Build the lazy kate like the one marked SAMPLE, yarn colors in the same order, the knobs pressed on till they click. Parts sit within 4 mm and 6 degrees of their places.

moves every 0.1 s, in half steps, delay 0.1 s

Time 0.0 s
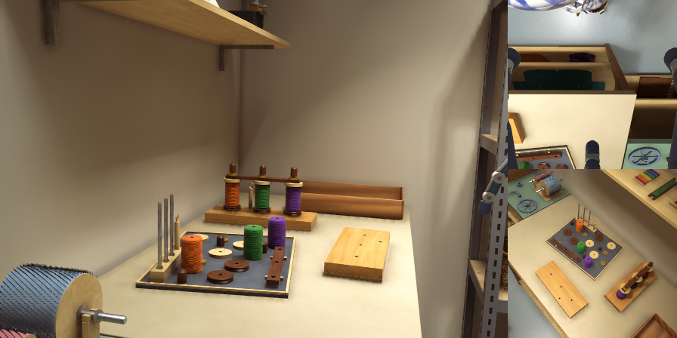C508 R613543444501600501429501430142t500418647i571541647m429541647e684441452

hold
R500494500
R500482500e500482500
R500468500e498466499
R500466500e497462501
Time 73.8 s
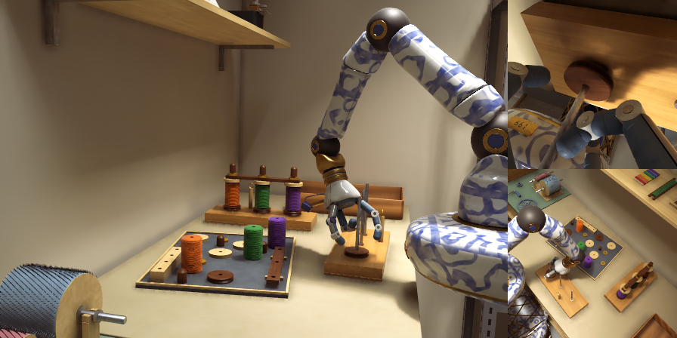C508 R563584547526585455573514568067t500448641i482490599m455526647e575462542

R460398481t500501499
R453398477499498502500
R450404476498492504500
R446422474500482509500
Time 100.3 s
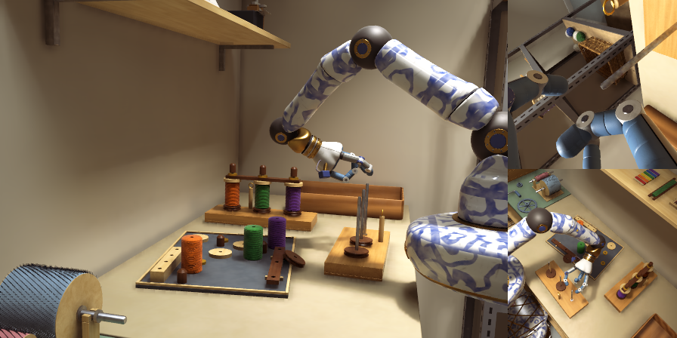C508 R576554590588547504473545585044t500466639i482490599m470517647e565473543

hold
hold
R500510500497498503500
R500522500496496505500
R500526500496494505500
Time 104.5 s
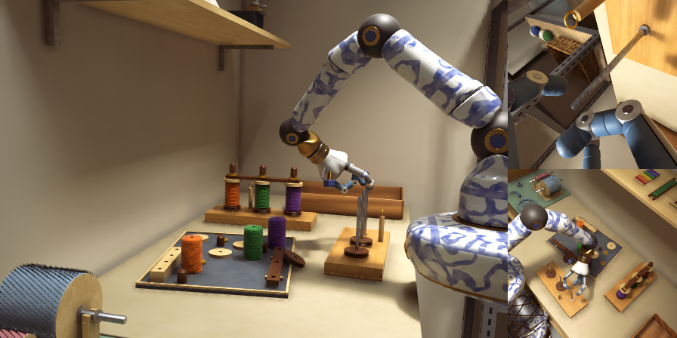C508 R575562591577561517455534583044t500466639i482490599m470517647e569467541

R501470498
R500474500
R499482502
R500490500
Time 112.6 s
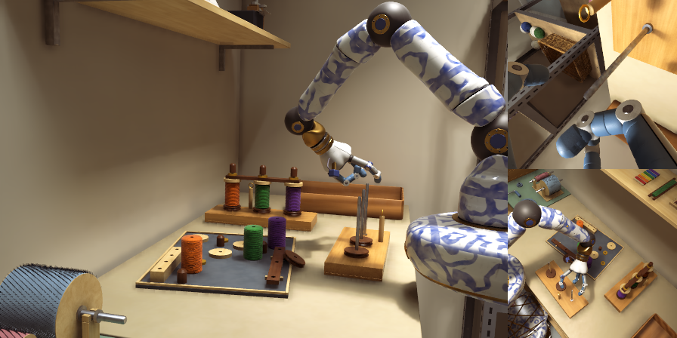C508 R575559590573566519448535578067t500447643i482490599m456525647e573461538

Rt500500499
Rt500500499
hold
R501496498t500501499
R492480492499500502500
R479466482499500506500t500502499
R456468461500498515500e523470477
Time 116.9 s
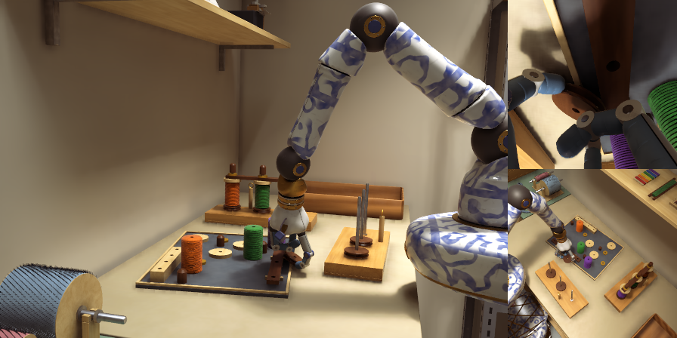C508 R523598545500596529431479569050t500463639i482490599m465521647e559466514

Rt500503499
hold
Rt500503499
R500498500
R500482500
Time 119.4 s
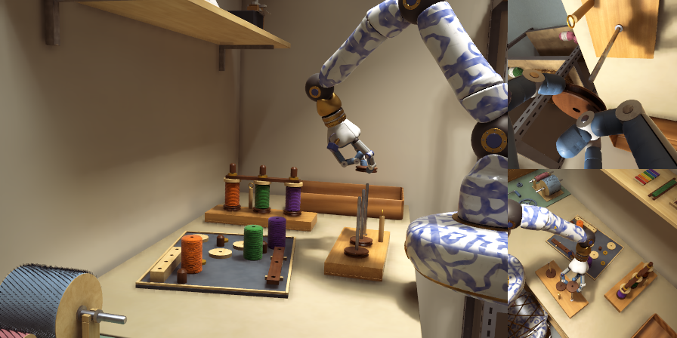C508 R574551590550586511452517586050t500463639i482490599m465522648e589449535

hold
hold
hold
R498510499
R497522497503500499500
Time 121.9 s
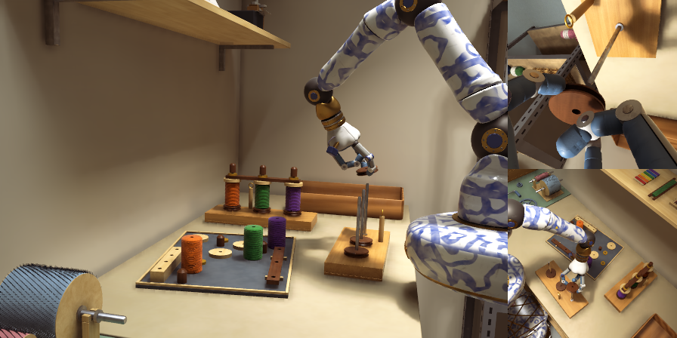C508 R574552590551585512453516587049t500463639i482490599m466521648e587450535

R502506501499500517500
R504508500500500526500
R504510502501500533500
R504512502501500533500
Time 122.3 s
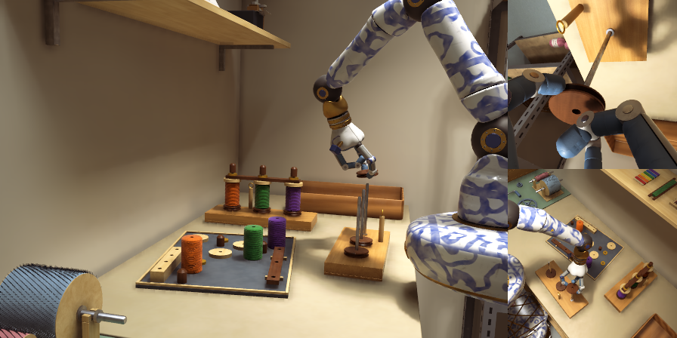C508 R574554590539591512452509587049t500463639i482490599m466522648e591448535

R504510502499500528500
R502512501499500517500
R502514501500500509500
R500516500498500504500
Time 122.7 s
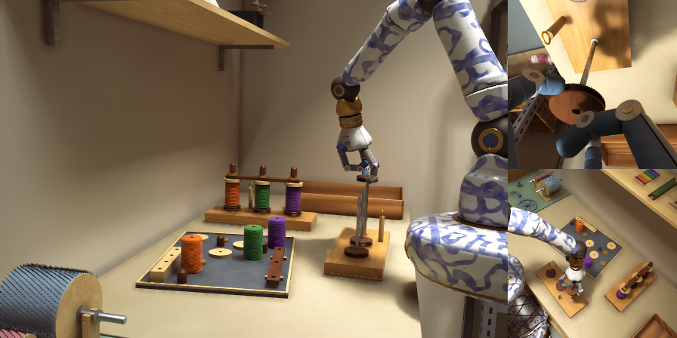C508 R574557591523597512451501587049t500463639i482490599m466522648e598444533

R499514502
R499508502
hold
hold
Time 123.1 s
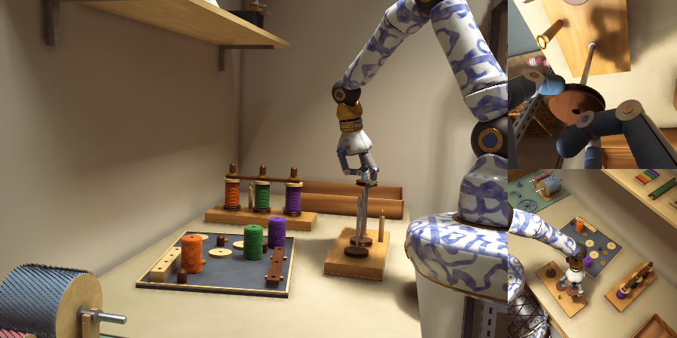C508 R574559591522597511451502587049t500463639i482490599m466522648e598445534

R500518500
R500536500
R500552500
R500558500e481522529
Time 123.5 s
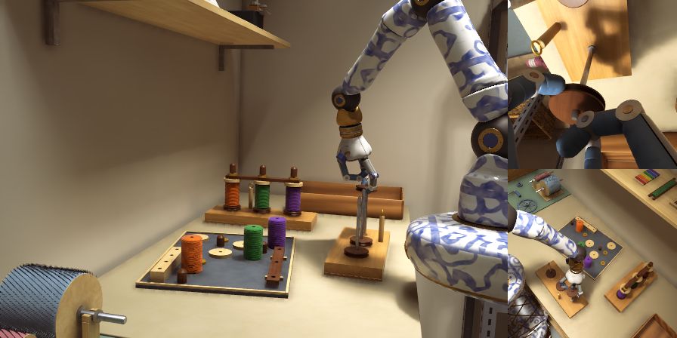C508 R574564591522597511451502587049t500463639i482490599m466522648e596446536

R500564500
R502564501
R500564500i500500501
R500564500
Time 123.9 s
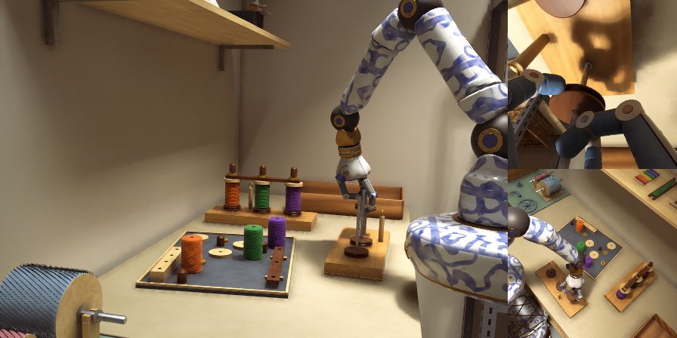C508 R574577591522597511451502587049t500463639i482490598m465522648e591452542

R499562502i500500502
R500556500i500500501
R500544500
R500528500i500500499
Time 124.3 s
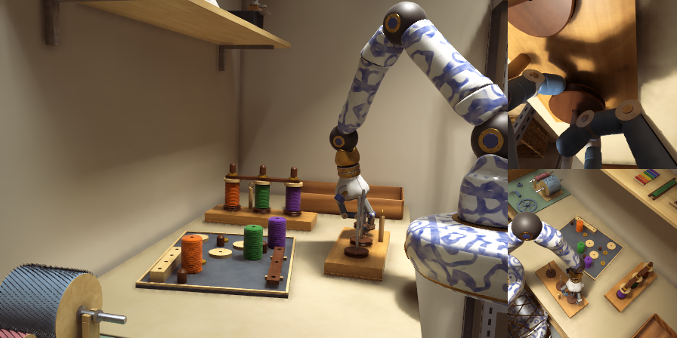C508 R574590591522597510451502587050t500463639i482490600m465522648e584459548

R500514500
hold
hold
hold
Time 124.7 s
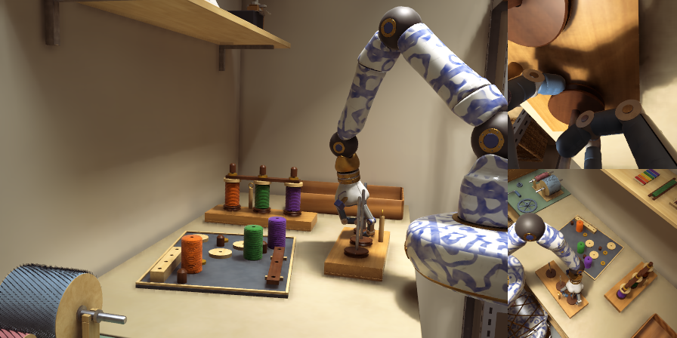C508 R574593591522597511451502587050t500463639i482490599m465521648e582461549

Rt500488504m491505500
Rt500485503m491504500
Rt500484503m490504500
Rt500484502m493503499
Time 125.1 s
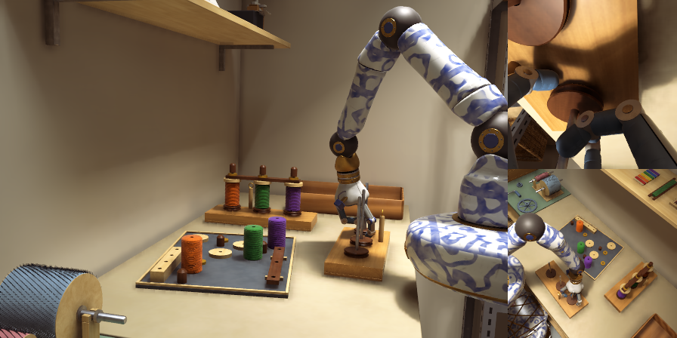C508 R574593591522597511451502587061t500454641i482490599m459524648e582461549

Rt500487500
Rt500493499m499501499
Rt500499499
Rt500504500
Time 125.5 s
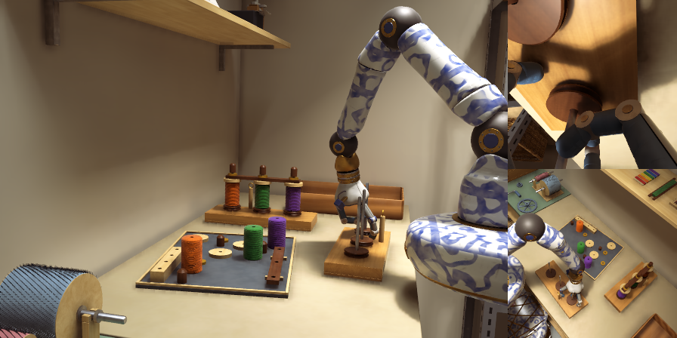C508 R574593591522597510451502587072t500441641i482490599m455526647e583461549

Rt500505500
hold
hold
R500482500
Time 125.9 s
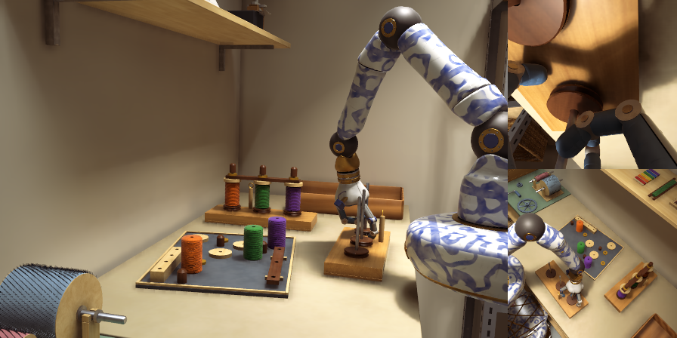C508 R574593591522597510451502587069t500445641i482490599m455526647e583461549

R500460500t500501501
R500432500
R500412500
R500400500
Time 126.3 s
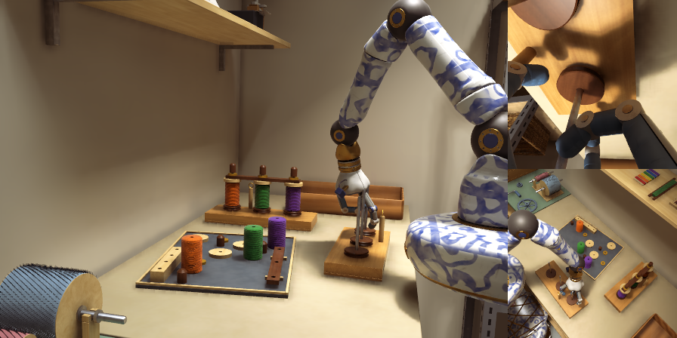C508 R574582591522597511451501587068t500446642i482490599m455526647e586456546

R501400498500500500500
R500398500
R500402500
R500414500
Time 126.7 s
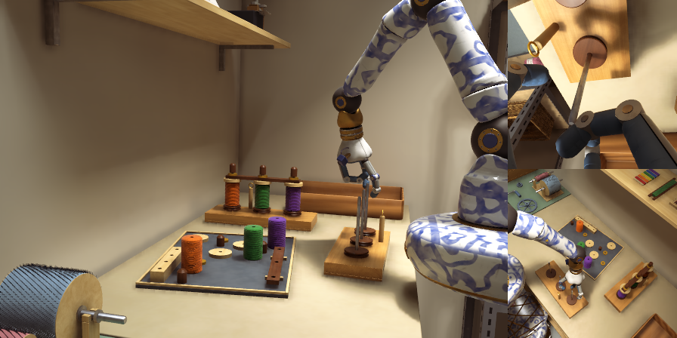C508 R574561591521597512451501587068t500446642i482490599m455526647e596447536

R500430500
R500450500
R500468500
R500484500
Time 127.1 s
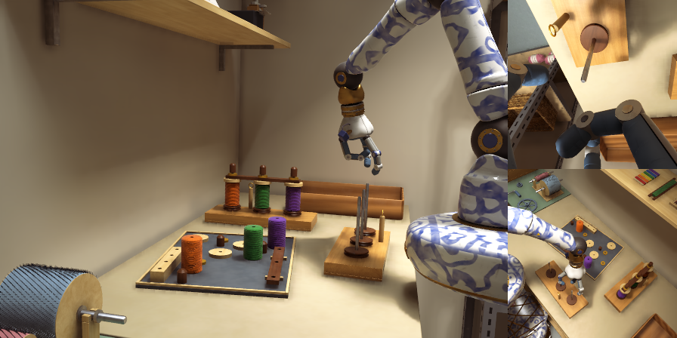C508 R574548591522597511451501587068t500447642i482490599m455526647e602442530

hold
hold
hold
R482510496499500502500t500483505i530517540m505497500
R458520490498500505500t500489505i551529548m509494500
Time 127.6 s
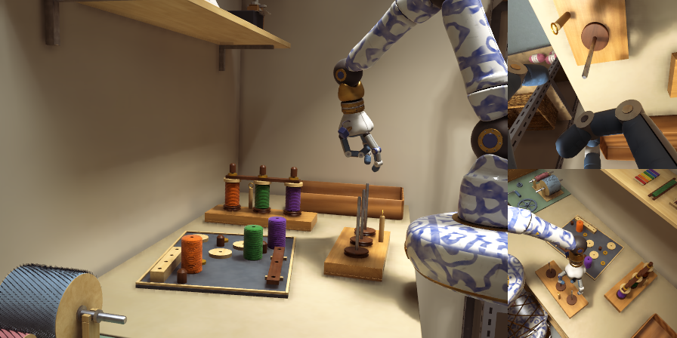C508 R574547591522597511451501587068t500446642i482490599m455526647e602442529

R432532486497500507500m510494500
R415538480496500509500t500499501m505497500
R405544478493500510500t500499500m505498500e458528532
R403546477493500512500m503498500
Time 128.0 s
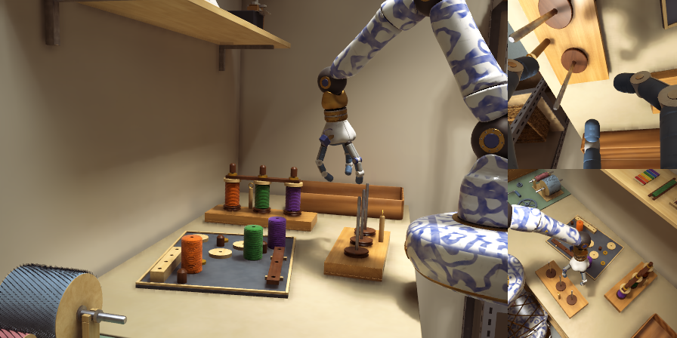C508 R558554587517598508451501587078t500435648i530517646m464521647e596445533

R402546479494500513500t500505499m503498500
R401546476494498513500t500511500
R403546477494500513500t500516500
R407544479494500513500t500516500
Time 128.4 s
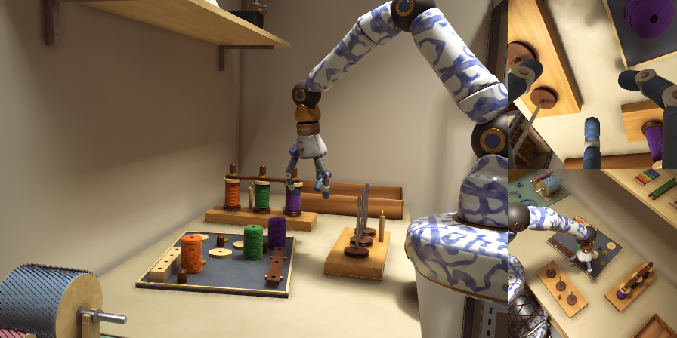C508 R538564582509599504450502587074t500441647i533518647m467519647e586453539

R417540481495500511500t500512500
R428534484496500509500t500512500
R448524488498500510500t500501499i497499499m504498499
R468514493t500505499i491495498m510495498
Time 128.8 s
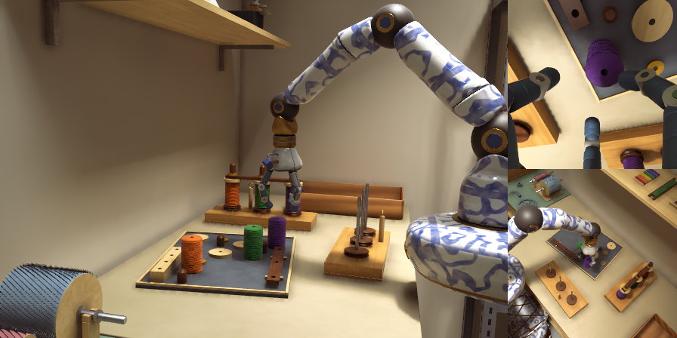C508 R521572578503600500451501587063t500458647i533519647m467519647e576461543

R486506498t500504500i500501500m500501500
Rt500507499i496498499m503498499
R500500500t500503500i505503501m495503501
hold
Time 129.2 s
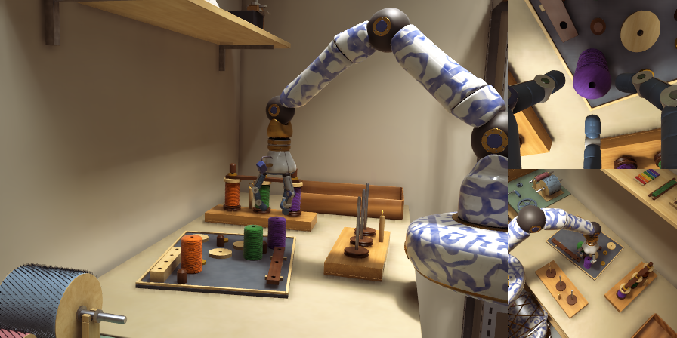C508 R518574578501600500451500587054t500462646i529517646m471517646e574463543

hold
hold
R500514500
R500532500
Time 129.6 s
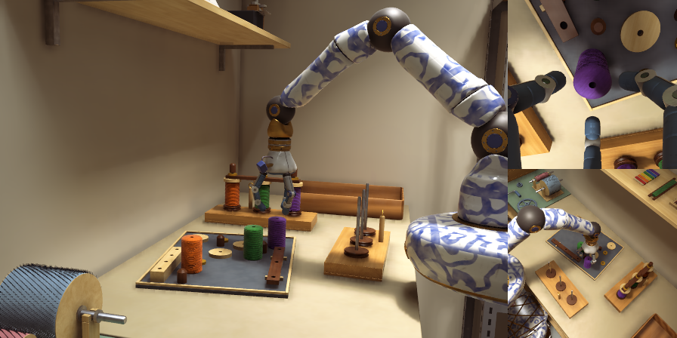C508 R518574578501600500451500587059t500462646i532519646m468519647e574463543

R499546502
R499550502
R500542500
R500526500
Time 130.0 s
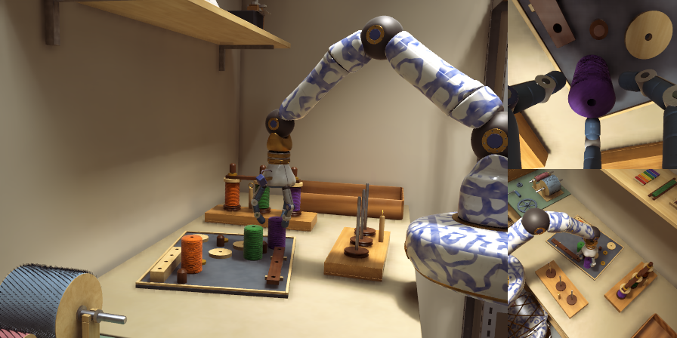C508 R518583578501600500451500587059t500462646i532519646m468519647e571467545

R500512500
hold
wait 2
Rt500504500i496498500m504497500
hold
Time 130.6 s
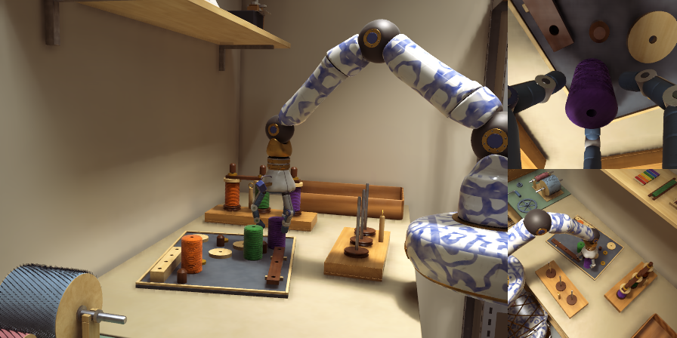C508 R518586578501600500451500587059t500462646i532519646m468519647e570469546

Rt500504500i496498500m504497500
Rt500504500i496498500m504497500
Rt500504500i496498500m505498500
Rt500504500i496498500m505498500
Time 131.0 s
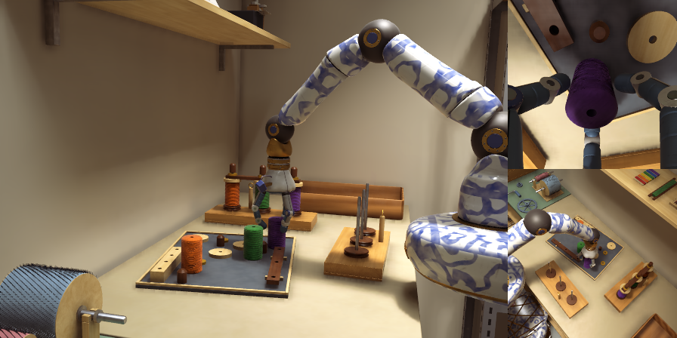C508 R518586578501600500451500587048t500468646i528516646m472516647e570469546

Rt500504500i496498500m505498500
Rt500499500i499499500m500500499
Rt500503499i495497498m505496498
Rt500507497i490494496m511493495
Rt500512496i486492494m515491494
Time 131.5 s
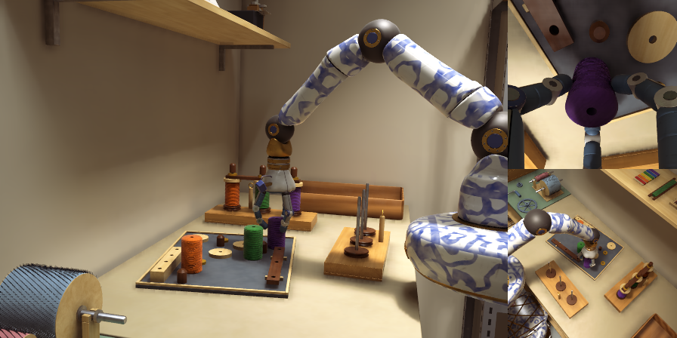C508 R518586578501600500451500587043t500469646i525515646m475514646e570469546

Ri487493495
R500488500m514493495
R500470500t500510497
R510450493
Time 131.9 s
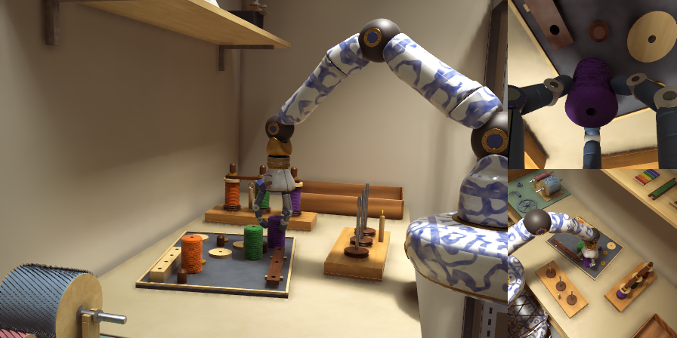C508 R518584578501600500451500587041t500471646i524514646m476514646e570469546

R526434481
R545424467498500499500
R559426456
R565430452
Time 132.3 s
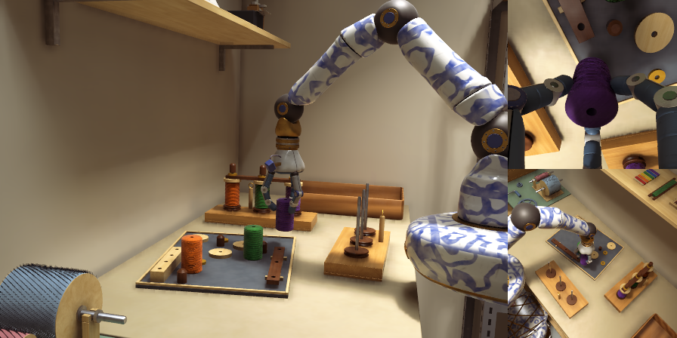C508 R524570573500600500451500587041t500471646i524514646m476514646e577459541

R566432450
R566432448
R566432448
R568432449
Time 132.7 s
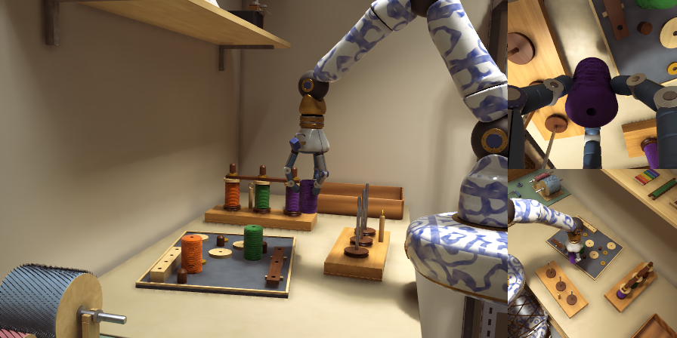C508 R538556562500600500451500587041t500471646i524514646m476514646e592446530

R568432449
R568432449
R566434450
R562448453
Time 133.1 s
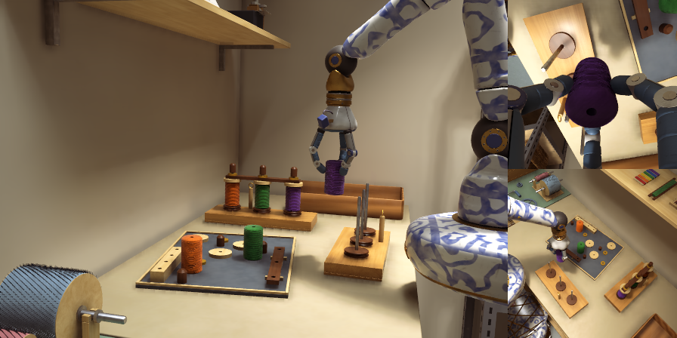C508 R552542552500600500451500587041t500471646i524514646m476514646e608437516

R556474457
R543498466
R527514479
R513516490
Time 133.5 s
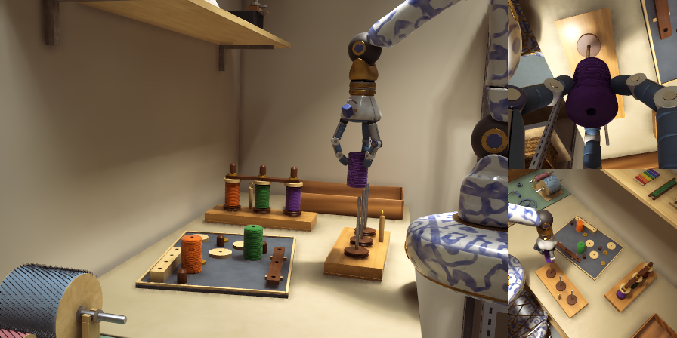C508 R563538544500600500451500587041t500471646i524514646m476514646e621435505

R505508498
hold
hold
hold
R499510502
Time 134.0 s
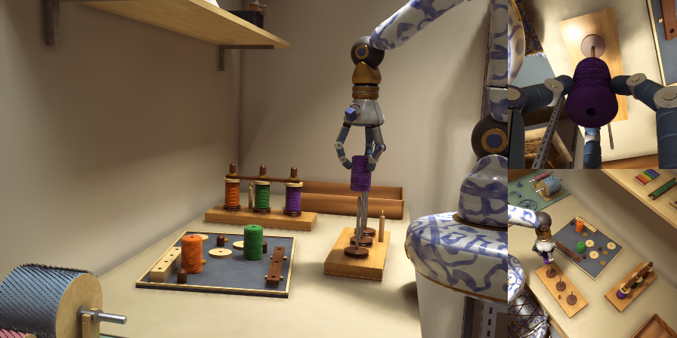C508 R564539543501600500451501587041t500471646i524514646m476514646e622435505

R498518504
R498518504
R499514502
R500512500
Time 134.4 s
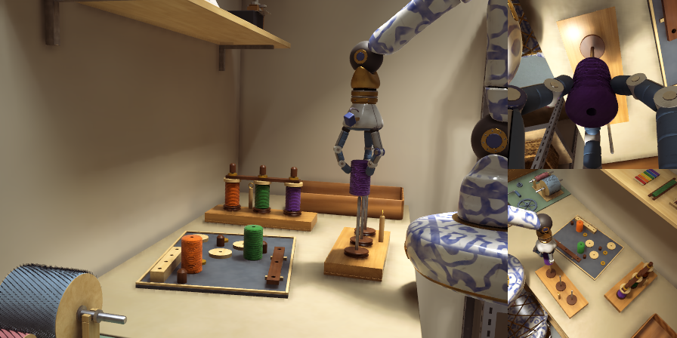C508 R563542544501600499451501587041t500471646i524515646m476514646e620435506

R500512500
hold
hold
hold
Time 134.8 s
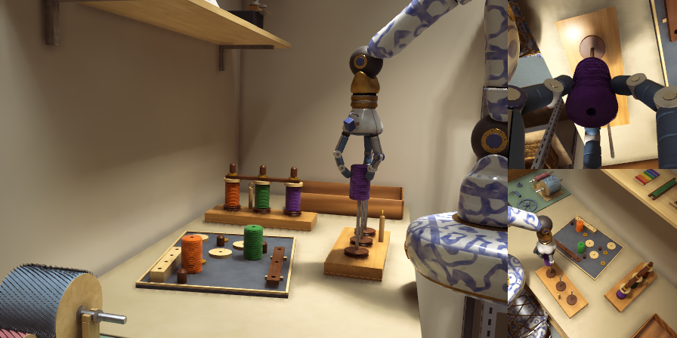C508 R564545544501600499451501587041t500471646i524514646m476514646e619435507

R500520500
R499542502
R499558502501500498500i488492496m513492495
R500566500
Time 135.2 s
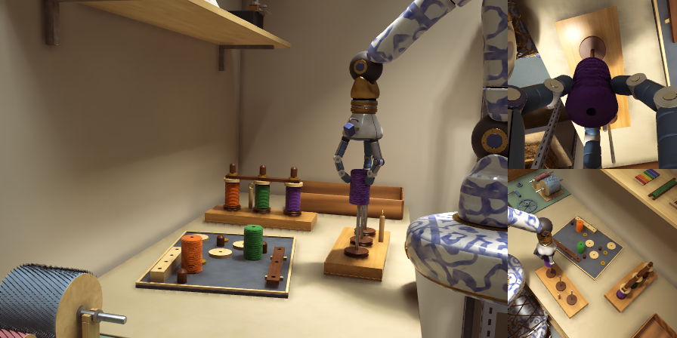C508 R564549544501600499451501587041t500471646i524515646m476514646e617436509

R500572500
R500572500
R502570501
R502564501
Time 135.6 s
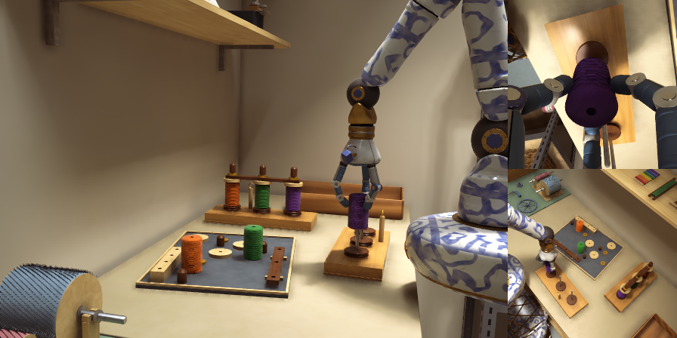C508 R564564544502600500451501587041t500470646i525514646m476514646e607438517

R500550500e464516537
R500534500e478512525
R502516501
R500504500
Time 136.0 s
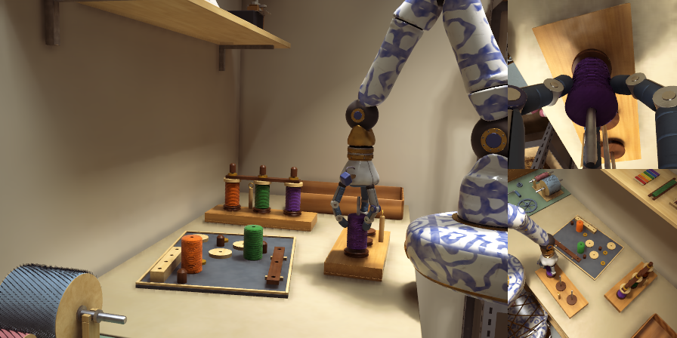C508 R564575544502600500451501587041t500470646i525514646m476514646e599441524

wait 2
Rt500508497i491495496m510494496
Rt500503499i497498499m503498499
Rt500499500i501500500m499500500
Rt500499500i501501500m499501500
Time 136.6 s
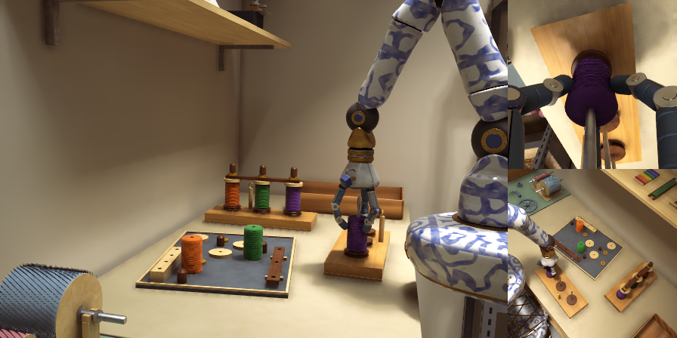C508 R564575544502600500451501587042t500470646i525514646m475514646e598442525

Rt500498500i502501500m499501500
Rt500498500i502501500m498501500
Rt500494500i506503500m494504500
Rt500494500i506503500m493504500
Ri505503500
hold
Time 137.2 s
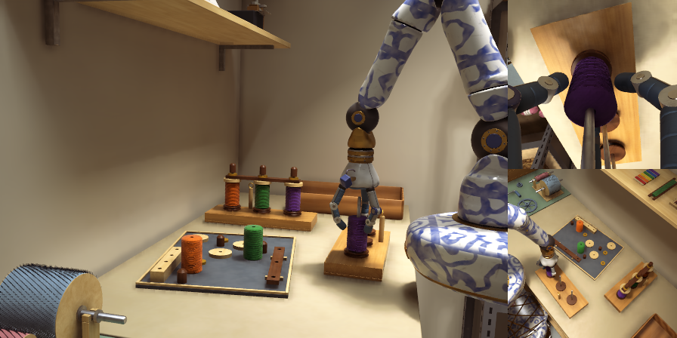C508 R564575544502600500451501587055t500464646i530517646m470517647e598442525

R500496500
R500478500
R500454500
R498422499
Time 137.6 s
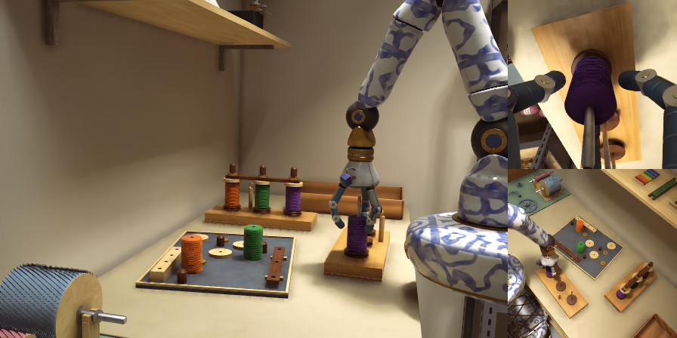C508 R563574544502600500450501587060t500462646i533519646m467519647e600441524

R491402500
R470402504
R443420510
R415462515
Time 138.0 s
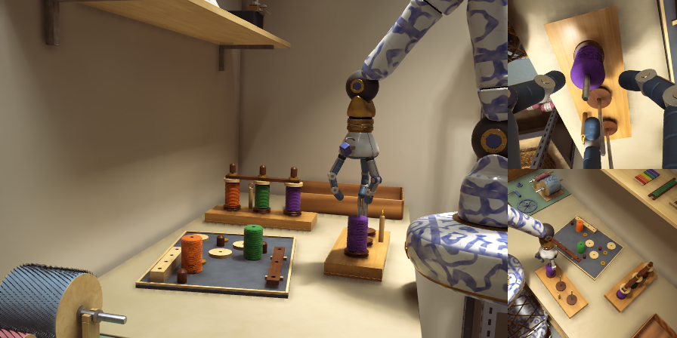C508 R561556544501600500451500587060t500462646i533519646m467519647e611437514

R399504517
R394534517499500502500
R396546518
R399552517
